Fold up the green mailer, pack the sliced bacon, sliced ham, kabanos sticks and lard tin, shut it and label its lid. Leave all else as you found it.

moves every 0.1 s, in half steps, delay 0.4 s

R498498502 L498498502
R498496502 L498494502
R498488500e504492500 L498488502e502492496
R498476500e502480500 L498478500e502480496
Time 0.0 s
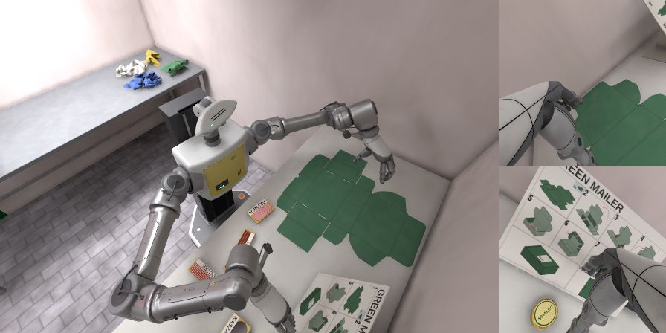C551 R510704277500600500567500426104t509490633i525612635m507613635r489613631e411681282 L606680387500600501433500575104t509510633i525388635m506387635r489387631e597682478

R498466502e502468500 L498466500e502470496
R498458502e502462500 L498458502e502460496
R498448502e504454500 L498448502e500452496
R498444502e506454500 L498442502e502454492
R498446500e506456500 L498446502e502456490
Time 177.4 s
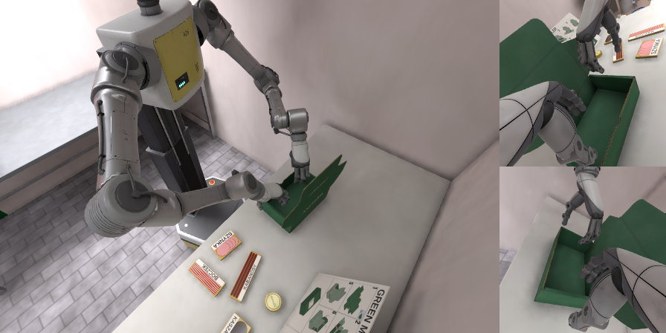C551 R511699365500600500592500539066t512510634i525591635m506592635r489592631e431601309 L540700402500600500487500599069t512492634i525407635m507406636r489406631e513654511

R471502473500538498500 L479500611502470502500
R469502473500538500500e470510499 L481502611502468502500
R467500473500538500500 L479500613500468500500
R469500473498538500500 L477498613500468500500
R469500475498538500500 L477500613502468500500
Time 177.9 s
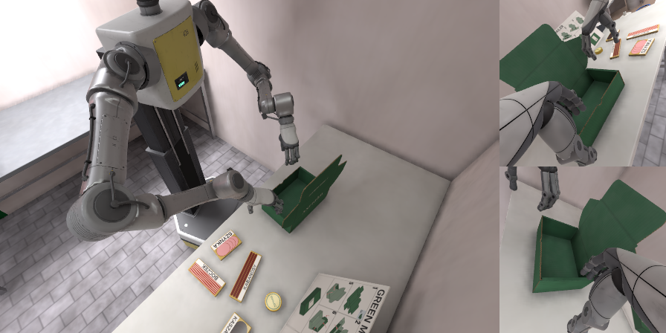C551 R504699359500600500600500509082t511502634i525601635m507600635r489601631e418606307 L531695426501600499474501597069t512492634i525407635m507406636r489406631e503658535

R467500473498538500500 L479500613502468500500
R469500473500538500500 L479500611502468500500
R469500473498536500500 L479500611502468500500
R469500473498536500500e488506502 L479500613502468500500
R467500473498538500500e490504502 L479500613500468500500
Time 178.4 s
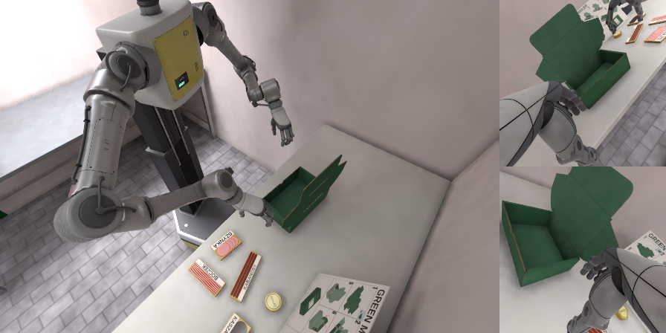C551 R496699351501600500597499474083t511501634i525601635m507600635r489601631e410609307 L526695455500600499447501585069t512492634i525407635m507406636r489406631e484659558

R467500473500538502500 L479500605500470500500
R469500473500538502500 L486498568502480500500
R469500473498538500500 L493500528
R469502473498538500500 L500500504
R471502471500536500500
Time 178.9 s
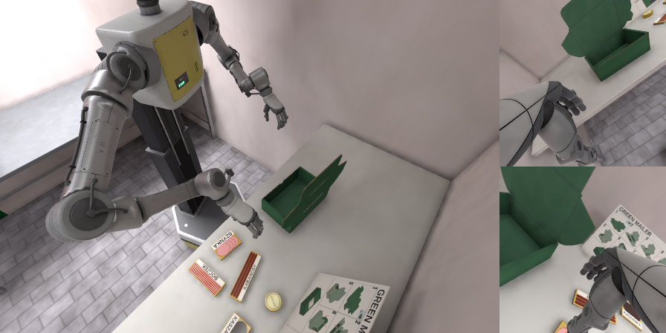C551 R488700344501600499582499443083t511501634i525600635m507600635r489601631e404610308 L521695483500600499426500567069t512492634i525407635m507406636r489406631e460652578

R469502473500536500500
R467498473498538500500e496502500
R467498475498538502500
R469498473498538502500
R469500473500538500500
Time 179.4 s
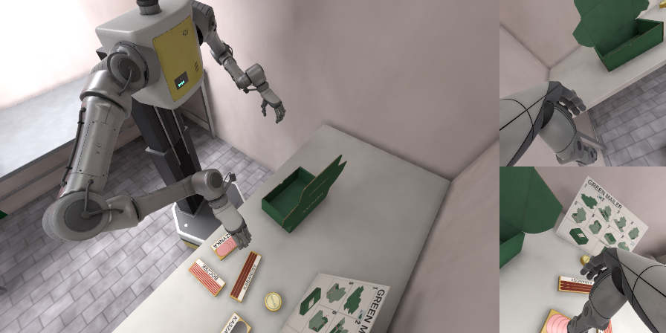C551 R480700336500600500558500419083t511501634i525600635m507600635r489601631e400612309 L520695492500600500420500560069t512492634i525407635m507406636r489406631e453649582

R469500471500538500500
R467500471498538500500
R467500473498538502500
R469500473498538500500e498498500
R469500473500536500500
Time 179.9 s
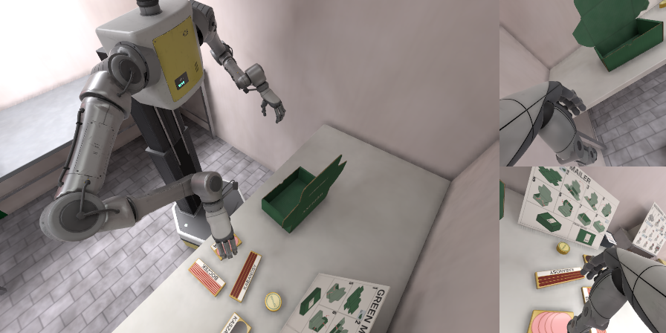C551 R472700329500600499527499404083t511501634i525600635m507600635r489601631e398613309 L520695492500600500420500560069t512492634i525407635m507406636r489406631e453649582

R469500471500536500500
R467500473500538502500
R469498473498538502500
R469498473498538500500
R469502473498538500500
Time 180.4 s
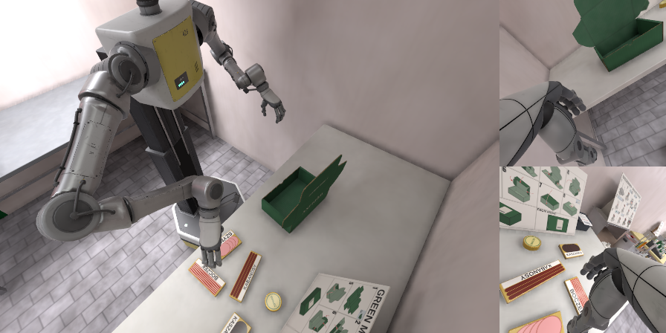C551 R464701321500600499493499400083t511501634i525600635m507600635r489601631e396613309 L520695492500600500420500560069t512492634i525407635m507406636r489406631e453649582

R469506473500538500500
R469518473500538500500e498500500
R469534473500536502500
R479562481500524502500
R488582492500512500500
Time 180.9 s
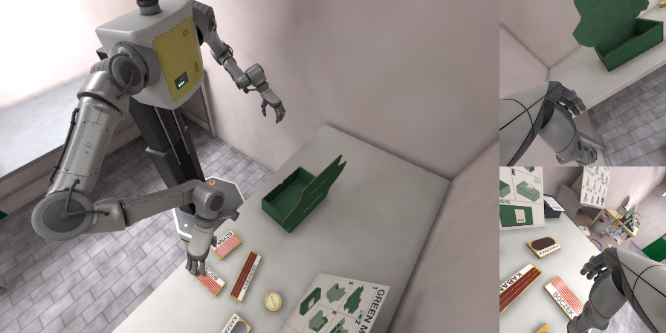C551 R455701313500600499459499409083t511501634i525600635m507600635r489601631e393612309 L520695492500600500420500560069t512492634i525407635m507406636r489406631e453649582

R494560500
R498522502
hold
hold
hold
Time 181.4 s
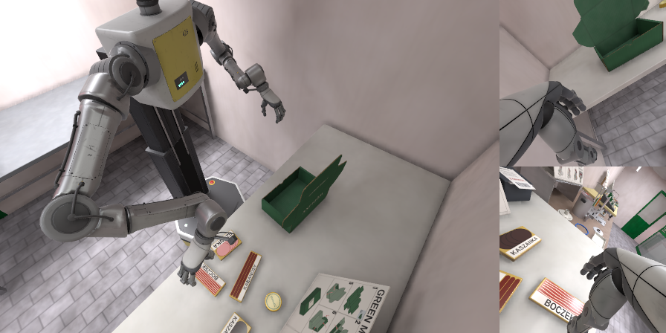C551 R449714308499600500437499422083t511501634i525600635m507600635r489601631e393618311 L520695492500600500420500560069t512492634i525407635m507406636r489406631e453649582

hold
R500498500 L498498500
hold
R500498500 L498498500
hold
hold
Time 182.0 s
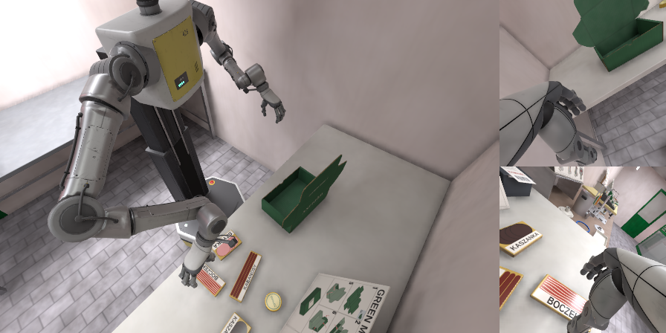C551 R449717308499600499437499422083t511501634i525600635m507600635r489601631e393621312 L520695492500600500420500560069t512492634i525407635m507406636r489406631e453649582

hold
R494522498
R490546496
R492558498
R496552498498500500500
R498542500
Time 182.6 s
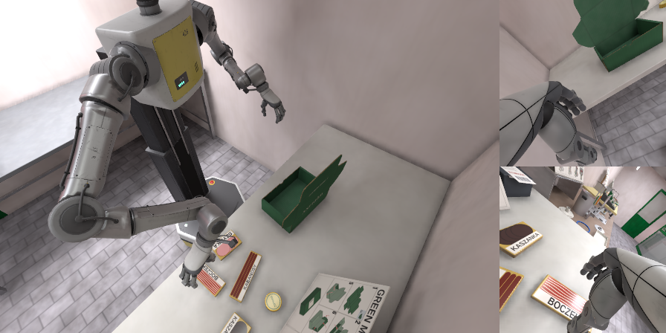C551 R450717307499600499437499422083t511501634i525600635m507600635r489601631e394621312 L519695492500600500420500560069t512492634i525407635m507406636r489406631e453649582

R498532502
R498516502
hold
hold
Ri500499500m500498500r500497500
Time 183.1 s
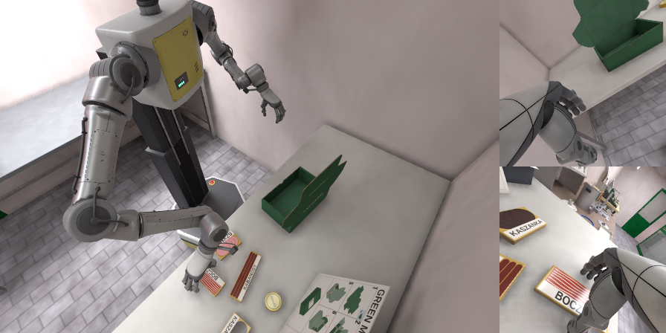C551 R448730306499600499437498422083t511501634i525600635m507600635r489601631e395629316 L519695492500600500420500560069t512492634i525407635m507406636r489406631e453649582

Rt501503500i500495500m500495500r500494500
Rt501507500i500492500m500491500r500491500
Rt502510500i500490500m500490500r500490500
Rt502511500i500489500m500489500r500489500
Rt502511500i500489500m500489500r500489500
Rt502511500i500489500m500489500r500489500
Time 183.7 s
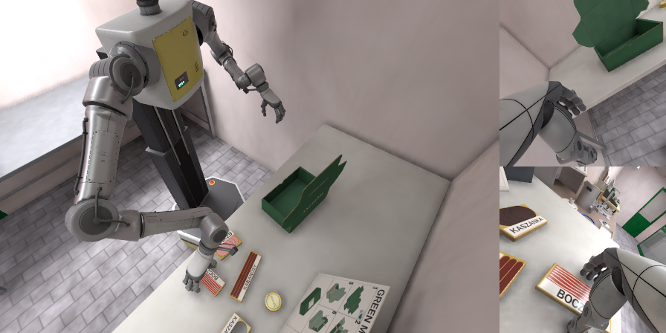C551 R448732307499600499437499422079t511502634i525597635m506597635r489597631e395630317 L519695492500600500420500560069t512492634i525407635m507406636r489406631e453649582

Rt502511500i500495500m500495500r500495500
Rt500502500i500499500m500500499r500501500
Rt500507499i499498499m500500499r499500500
Rt501512499i499495499m500498499r500499500
Rt501513499r500499500
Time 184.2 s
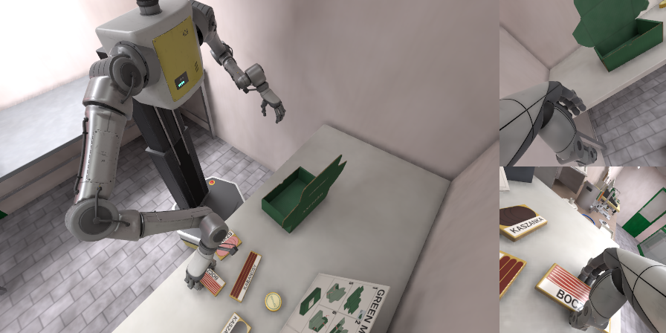C551 R448731307499600499437499422055t512511634i525582636m506582636r489581631e395630317 L519695492500600500420500560069t512492634i525407635m507406636r489406631e453649582

Rt501514499i500493499m500495499r500499500
Rt501513499
Rt501513499
Rt501513499
Rt501513499r500498500
R498496500t501513499
R498474500t501513499
R498446500t501514499
R500418500t500514499
R500398504500498500500t500513499
R512392512500494500500t500513499
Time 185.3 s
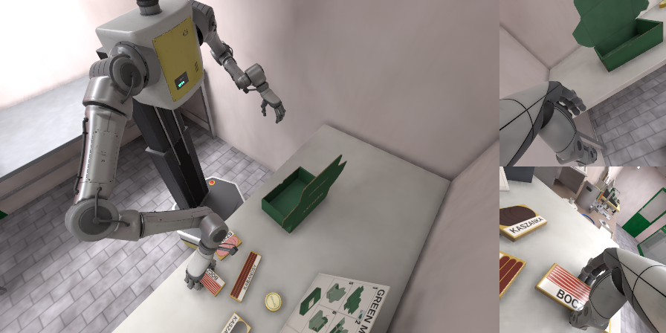C551 R448731307499600499437499422054t512512634i525582635m507582635r488582631e395630317 L519695492500600500420500560069t512492634i525407635m507406636r489406631e453649582

R527400525500488500500t500513499e507452480
R553430546500478502500t500513499e532482489
R574460564500468502500t500513499m500496500
R586484575502462500500t500513499
R586494577502462500500t500513499
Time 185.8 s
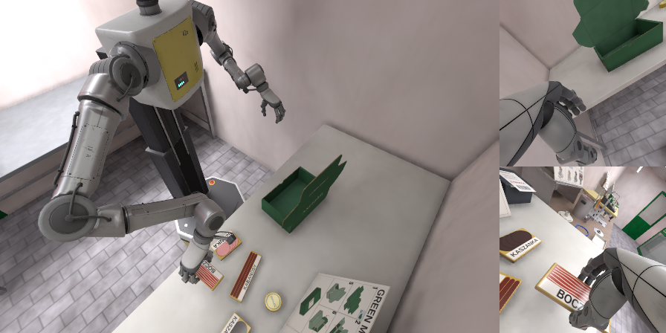C551 R450708308500600498439498420054t512512634i525582635m507582635r488582631e391618312 L519695492500600500420500560069t512492634i525407635m507406636r489406631e453649582

R584500579500462500500t500513499e573540518
R586500579500462500500t500513499e577536520
R586498577500462498500t500513499e577530522
R586498575500462498500t500513499e575528524
R584498575500462498500t500513499e575522526
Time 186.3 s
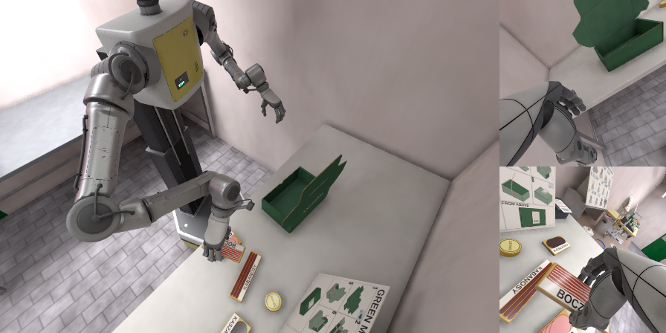C551 R470701325499600499465498406054t512512634i525582635m507582636r488582631e403622312 L520695492500600500420500560069t512492634i525407635m507406636r489406631e453649581

R584498577502462500500t500513499e577518528
R584496575502462500500t500513499e577514530
R586496575500462498500t500513499r501498499e575510532
R586498575500462498500t500513499e575506534
R584498577502462498500t500513499e575502536
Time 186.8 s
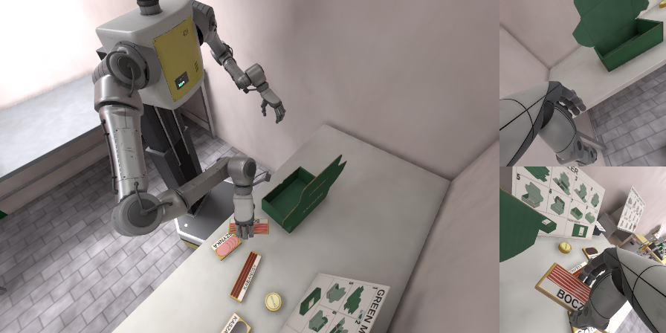C551 R493701344500600498500498400054t512512634i525582635m507582636r488582631e423630318 L520695492500600500420500560069t512492634i525407635m507406636r489406631e453649582

R584498575502462498500t500513499r500499500e571498536
R584496575502462498500t500513499e569496538
R584498575502462498500t500513499e569494542
R584500573502462498500t500513499e567492544
R578516568500464498500t500513499e557498546
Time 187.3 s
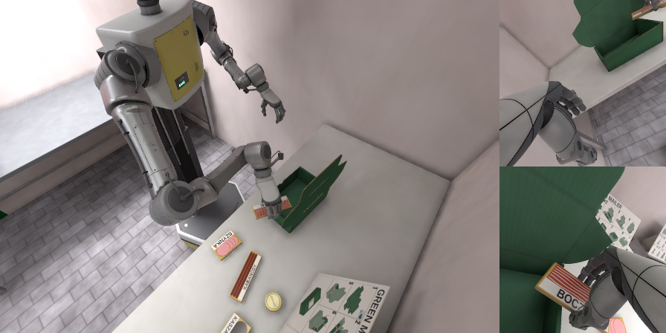C551 R515701364500600498534498406054t512512634i525582635m507582636r489582631e444632327 L520695492500600500420500560069t512492634i525407635m507406636r489406631e453649582

R566538558500470498500t500513499e547508549
R539572537502480498500t500513499e523526545
R516596514t500513499e503540540
R498604500502498498500t500513499e491548538
R494590496t500513499e489542536
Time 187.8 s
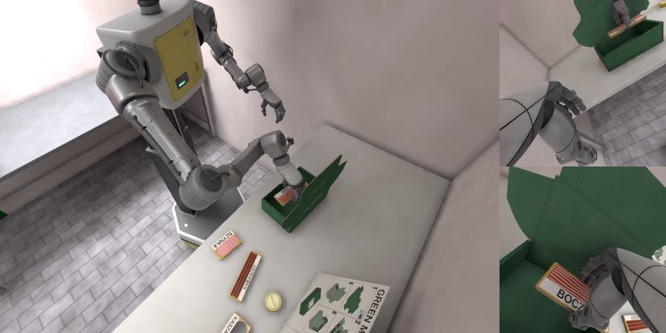C551 R537704383500600498563498422054t512512634i525582635m507582636r489582631e461631338 L520695492500600500420500560069t512492634i525407635m507406636r489406631e453649582

R494568496t500513499e491532528
R494544496t500513499
R496522498t500513499
Rt500513499
R496500498t500513499
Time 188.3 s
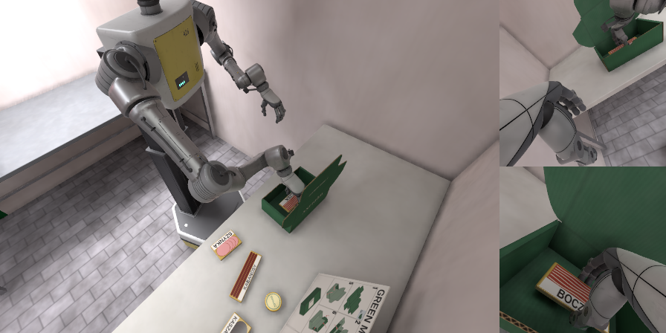C551 R541727386501600499568499427054t512512634i525582635m507582636r489582631e464640350 L520695492500600500420500560069t512492634i525407635m507406636r489406631e453649582

Rt500513499
Rt500510500i499495500
Rt500503500i500498500m500499500r500499500
Rt500499500i500501500m500501500r500501500
hold
Ri500501500m500501500r500502500
Rt500499500i500501500m500502500
